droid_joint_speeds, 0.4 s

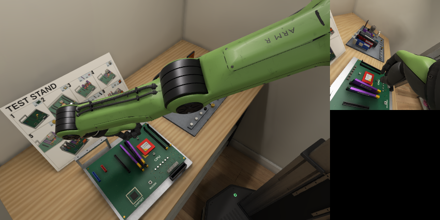R joints 47 28 22 -114 147, 414 -464 177, -13 7 -99, -99 -7 12, 7, tips 15 36 124, 23 58 126, 6 57 125, -10 41 66. Torso joints 925. Base. Camera 482 -114 730, -32 -54 -78, -86 51 0

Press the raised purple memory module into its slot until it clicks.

[-0.02, -0.06, -0.33, 0.62, 0.06, 0.86, 0.000, -0.008, 0.000, 0.000, 0.008, 0.000, 0.000, 0.010, 0.000, 0.000, 0.000, 0.000, 0.000, 0.000, 0.000, 0.000]
